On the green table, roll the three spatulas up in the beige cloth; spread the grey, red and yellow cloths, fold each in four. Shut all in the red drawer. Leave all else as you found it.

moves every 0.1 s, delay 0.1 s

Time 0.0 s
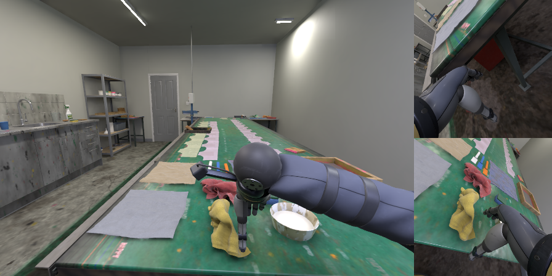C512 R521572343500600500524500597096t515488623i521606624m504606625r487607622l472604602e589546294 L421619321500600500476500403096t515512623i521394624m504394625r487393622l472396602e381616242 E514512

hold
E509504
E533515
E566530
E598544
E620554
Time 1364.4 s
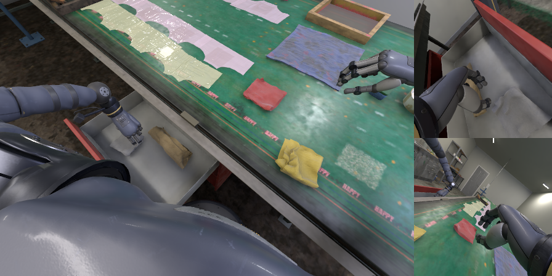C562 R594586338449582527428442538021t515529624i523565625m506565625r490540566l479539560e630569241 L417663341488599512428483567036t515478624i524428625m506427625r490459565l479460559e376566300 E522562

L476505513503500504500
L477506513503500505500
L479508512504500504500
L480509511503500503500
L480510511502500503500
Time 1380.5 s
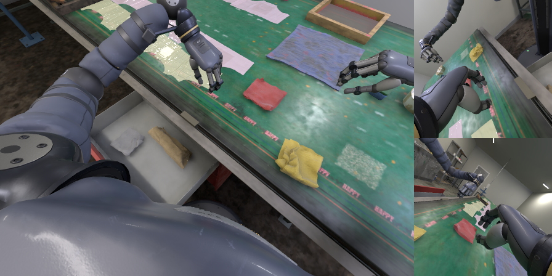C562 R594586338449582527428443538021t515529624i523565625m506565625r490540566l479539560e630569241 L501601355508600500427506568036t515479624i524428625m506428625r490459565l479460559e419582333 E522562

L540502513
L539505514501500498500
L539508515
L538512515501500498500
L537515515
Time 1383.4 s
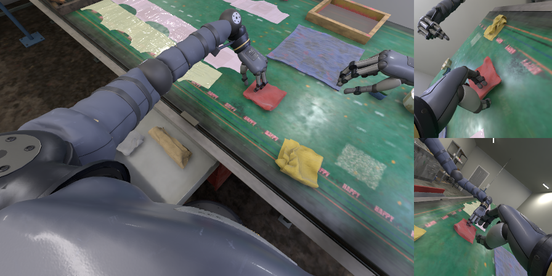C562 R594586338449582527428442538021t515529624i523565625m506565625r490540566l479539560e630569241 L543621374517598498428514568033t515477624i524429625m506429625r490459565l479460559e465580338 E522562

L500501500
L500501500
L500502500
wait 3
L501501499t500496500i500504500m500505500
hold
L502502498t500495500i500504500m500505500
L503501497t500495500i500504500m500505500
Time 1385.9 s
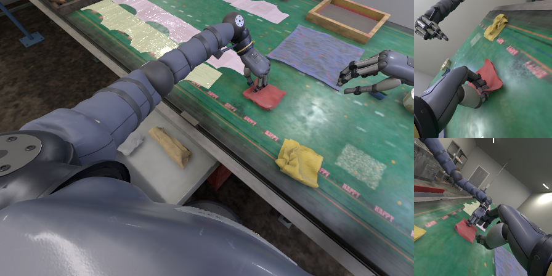C562 R594586338449582527428442538021t515529624i523565625m506565625r490540566l479539560e630569241 L545622372518598498428514568001t515461623i523444624m506446624r490459558l479459553e466581338 E522562

Lt501495499i500502500m500502499l500499499
Lt501493498i500503500m499503499r499499499
Lt501491497i499503499m499504498
Lt501488496i499505499m499506498
L500502500t501486495i499506498m500507497r500499500
Lt502485494i499507498m500507497
Lt502484494m500508497
hold
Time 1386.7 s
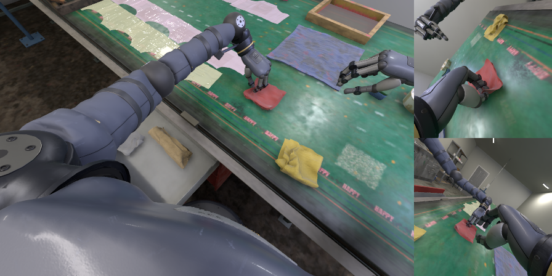C562 R594586338449582527428442538021t515529624i523565625m506565625r490540566l479539560e630569241 L546622372518598498428514568000t515461623i523446624m506448624r490457556l478458551e466581338 E522562

Li499507497m499508496
Lt502483493i499508497
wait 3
L500499500
L500497499
L500494499t501486495i498506498m500506497
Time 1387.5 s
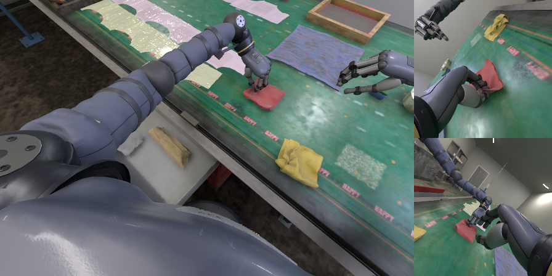C562 R594586338449582527428442538021t515529624i523565625m506565625r490540566l479539560e630569241 L546622371517598498428514568000t516460623i524447624m505448624r490457556l478458551e466581338 E522562

L500492499500500501500t501492498i498503499m500504499
L501490499501500501500t500494498i499502499m500503499
L501490499
L500491499
L500493500i499503499
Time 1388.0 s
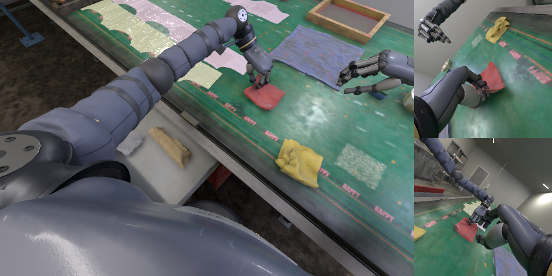C562 R594586338449582527428442538021t515529624i523565625m506565625r490540566l479539560e630569241 L546618371516599499428512568000t515460623i524446625m506448625r490457556l478458551e466580338 E522562

L500497500
hold
hold
hold
L501495499500500501500
L502490498
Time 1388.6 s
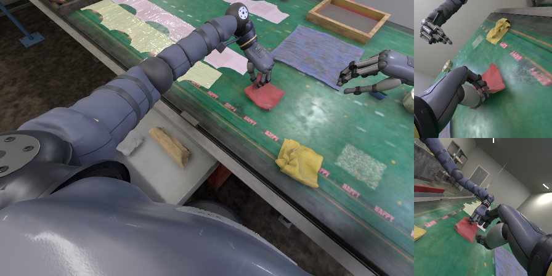C562 R594586338449582527428442538021t515529624i523565625m506565625r490540566l479539560e630569241 L546616371516599499428513568000t515460623i523446625m506448625r490457556l478458551e466579339 E522562

L503486497
L503483496501499500500
L503481496501499501500
L503482496
L504482496
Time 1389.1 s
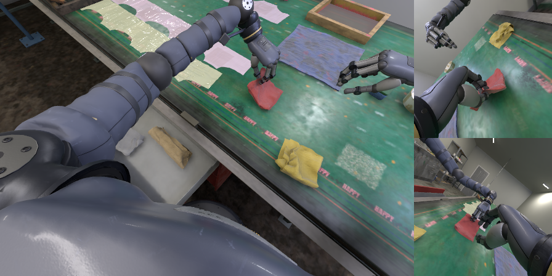C562 R594586338449582527428442538021t515529624i523565625m506565625r490540566l479539560e630569241 L547609369515599500427511568000t515460623i523446625m506448625r490457556l478458551e466576340 E522562

L504481496
L503481496501500501500
L503482495
L503482495501500501500
L503482495
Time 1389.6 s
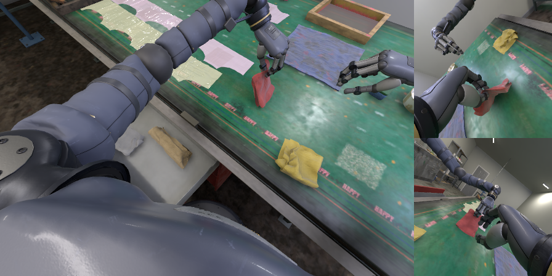C562 R594586338449582527428442538021t515529624i523565625m506565625r490540566l479539560e630569241 L549598367514599501427509568000t515460623i523446625m506448625r490457556l478458551e467572341 E522562

L503482496501500501500
L503482496
L503485496
L502489497501500501500
L501494498
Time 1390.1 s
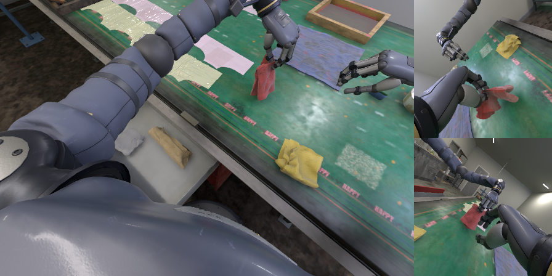C562 R594586338449582527428442538021t515529624i523565625m506565625r490540566l479539560e630569241 L551589365512599503427507568000t515460623i523446625m506448625r490457556l478458551e468567342 E522562

hold
hold
hold
hold
hold
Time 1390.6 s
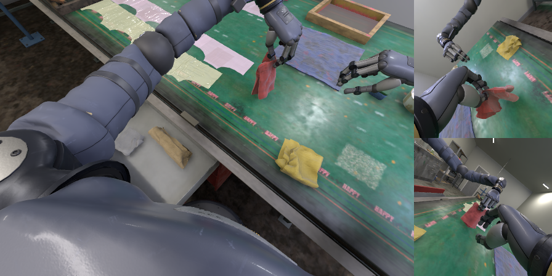C562 R594586338449582527428442538021t515529624i523565625m506565625r490540566l479539560e630569241 L551587364511599503427506568000t515460623i523446625m506448625r490457556l478458551e468566342 E522562

hold
hold
hold
hold
hold
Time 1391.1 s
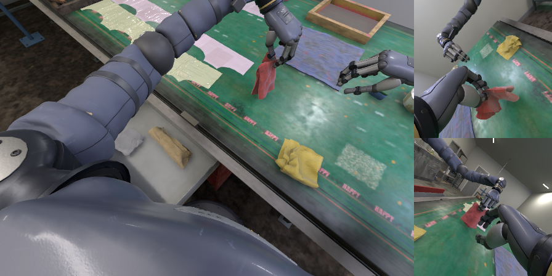C562 R594586338449582527428442538021t515529624i523565625m506565625r490540566l479539560e630569241 L551587364511599503427506568000t515460623i523446625m506448625r490457556l478458551e468566342 E522562

hold
hold
hold
hold
hold
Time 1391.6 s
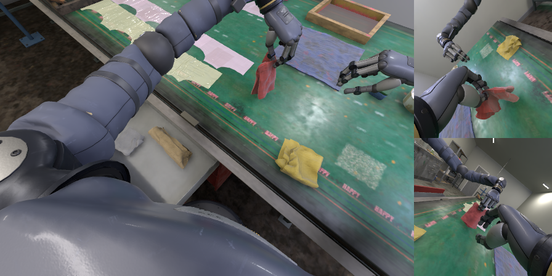C562 R594586338449582527428442538021t515529624i523565625m506565625r490540566l479539560e630569241 L551588364511599503427506568000t515460623i523446625m506448625r490457556l478458551e468566342 E522562

hold
hold
hold
hold
L494499497
L487498495
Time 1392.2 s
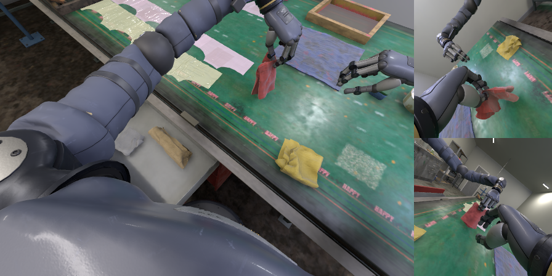C562 R594586338449582527428442538021t515529624i523565625m506565625r490540566l479539560e630569241 L551587364511599503427506568000t515460623i523446625m506448625r490457556l478458551e468566342 E522562

L479497493
L474496491
L473496490500500501500
L473497490
L474497491e477509499
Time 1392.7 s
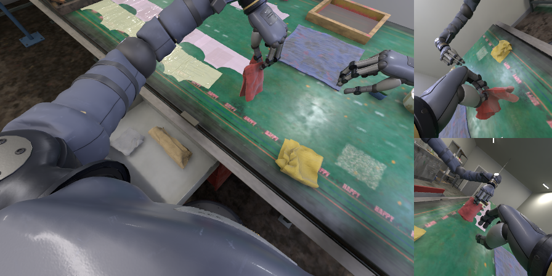C562 R594586338449582527428442538021t515529624i523565625m506565625r490540566l479539560e630569241 L539586359511599504427505568000t515460623i523446625m506448625r490457556l478458551e457570343 E522562

L473497491499500501500
L473498492
L473498492500500501500
L473499492500500502500
L473500492
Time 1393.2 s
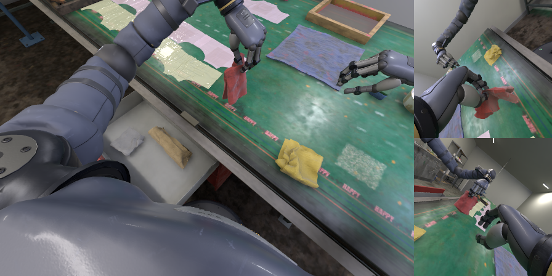C562 R594586338449582527428442538021t515529624i523565625m506565625r490540566l479539560e630569241 L523584355510599504427504568000t515460623i523446625m506448625r490457556l478458551e443573342 E522562

L473500493
L473499494500500501500
L472500494
L472500494499500501500
L472500495499500502500
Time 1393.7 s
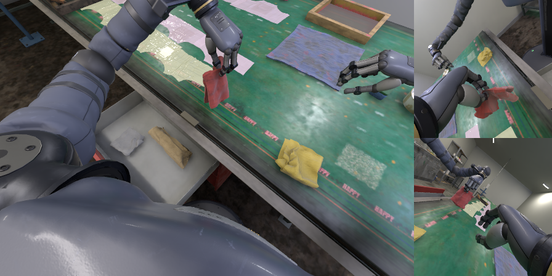C562 R594586338449582527428442538021t515529624i523565625m506565625r490540566l479539560e630569241 L508584351508600504426503568000t515460623i523446625m506448625r490457556l478458551e429575339 E522562

L472500495
L473499496500500501500
L472500495
L472500495500500502500
L472500495
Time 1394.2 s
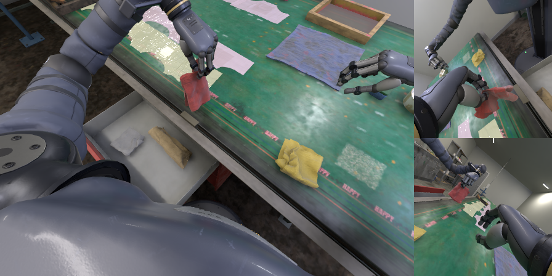C562 R594586338449582527428442538021t515529624i523565625m506565625r490540566l479539560e630569241 L491584348505600504426501568000t515460623i523446625m506448625r490457556l478458551e413574334 E522562

L472500495
L472500495499500501500
L472500494499500502500
L471500494500500502500e480497486
L471501494500500502500e478496484
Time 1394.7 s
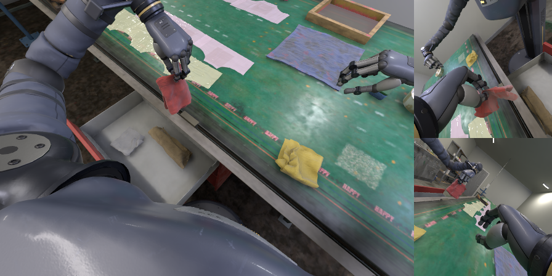C562 R594586338449582527428442538021t515529624i523565625m506565625r490540566l479539560e630569241 L477585346503600504426500568000t515461623i523446625m506448625r490457556l478458551e402572328 E522562

L470502494
L470501493500500502500
L470502493
L470502494499500502500
L471503494499500502500
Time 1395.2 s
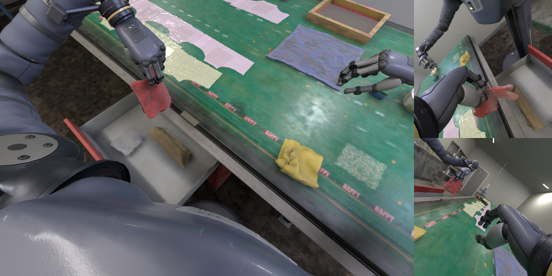C562 R594586338449582527428442538021t515529624i523565625m506565625r490540566l479539560e630569241 L460585342500600504426498567000t515461623i523446625m506448625r490457556l478458551e389567317 E522562

L471503494500500502500
L472503494
L473503495500500502500
L474504495
L476504496500500501500
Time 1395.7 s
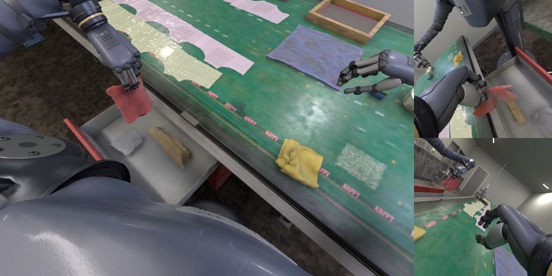C562 R594586338449582527428442538021t515529624i523565625m506565625r490540566l479539560e631569241 L444587339497600504426495567000t515461623i523446625m506448625r490457556l478458551e377556304 E522562

L477505496501500502500
L478506497
L479507497501500501500
L480512498501500502500
L481517498501500502500
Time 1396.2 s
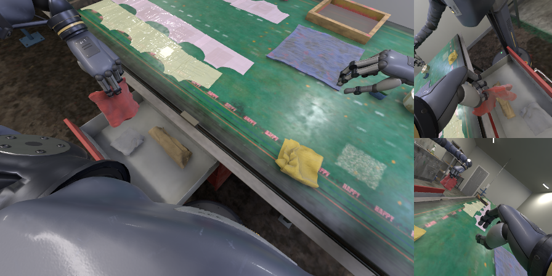C562 R594586338449582527428442538021t515529624i523565625m506565625r490540566l479539560e630569241 L431591338494600505426492567000t515461623i523446625m506448625r490457556l478458551e372541293 E522562

L482521498501500501500
L482524498502500501500
L484527499502500502500
L486529499
L488529500501500502500
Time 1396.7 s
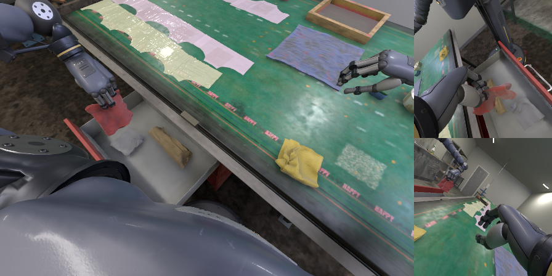C562 R594586338449582527428442538021t515529624i523565625m506565625r490540566l479539560e630569241 L422604337492599508427489567000t515461623i523446625m506448625r490457556l478458551e372534288 E522562

L490528501502500502500
L493527501
L494526502501500501500
L494526503501500501500
L495528502501500501500
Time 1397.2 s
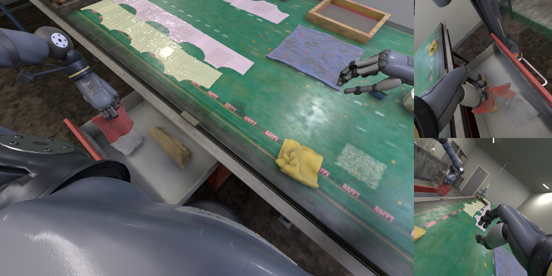C562 R594586338449582527428442538021t515529624i523565625m506565625r490540566l479539560e630569241 L417620338489599510427486567000t515461623i523446625m506448625r490457556l478458551e372536290 E522562

L496528502501500501500
L497528501501500501500
L498528501501500501500
L498528501
L499528500
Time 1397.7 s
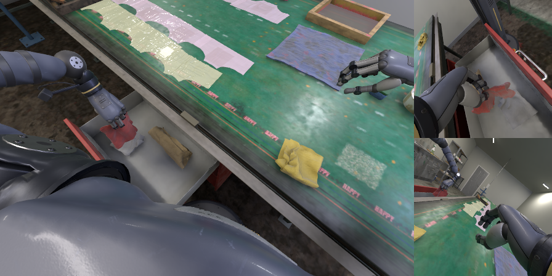C562 R594586338449582527428442538021t515529624i523565625m506565625r490540566l479539560e630569241 L415636339488599511427484567000t515461623i523446625m506448625r490457556l478458551e373543295 E522562

L500528500
L500528500
L500526500
L500515499
L500504500
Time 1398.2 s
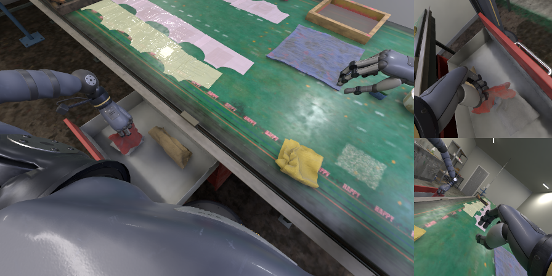C562 R594586337449582527428443538021t515529624i523565625m506565625r490540566l479539560e630569241 L415651339488599511427484567000t515461623i523446625m506448625r490457556l478458551e374552298 E522562

hold
hold
hold
hold
hold
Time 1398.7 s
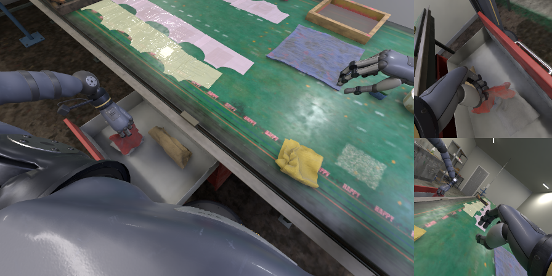C562 R594586338449582527428442538021t515529624i523565625m506565625r490540566l479539560e630569241 L415651339488599511427483567000t515461623i523446625m506448625r490457556l478458551e374553298 E522562

L500499500
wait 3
L500507500
L500512500
L500509500
hold
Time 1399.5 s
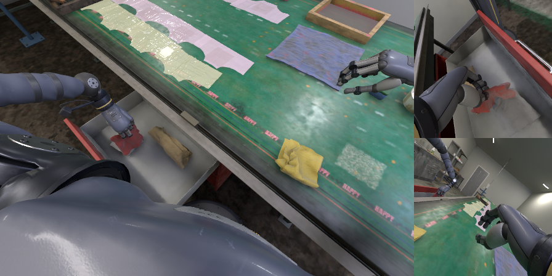C562 R594586338449582527428442538021t515529624i523565625m506565625r490540566l479539560e630569241 L415653339488599511427483567000t515461623i523446625m506448625r490457556l478458551e374555299 E522562

hold
hold
hold
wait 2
L503501497
L507503494501500500500
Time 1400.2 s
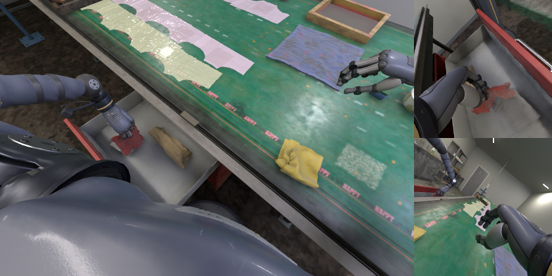C562 R594586338449582527428443538021t515529624i523565625m506565625r490540566l479539560e630569241 L415654339488599511427483567000t515461623i523446625m506448625r490457556l478458551e375555299 E522562

L509505492
L509507491
L507509492
L505510495500501500500
L503511498
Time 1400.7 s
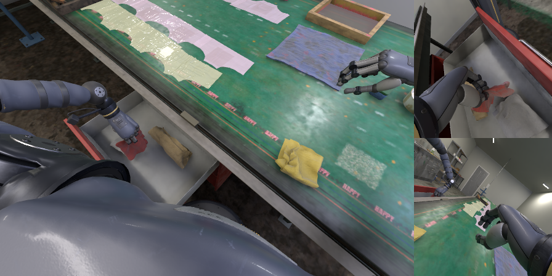C562 R594586338449582527428442538021t515529624i523565625m506565625r490540566l479539560e630569241 L419658335487599512427483567000t515461623i523446625m506448625r490457556l478458551e375556299 E522562

L501513499
L501512498501500501500
L503511497
L507509494501500501500
L509508492502500502500
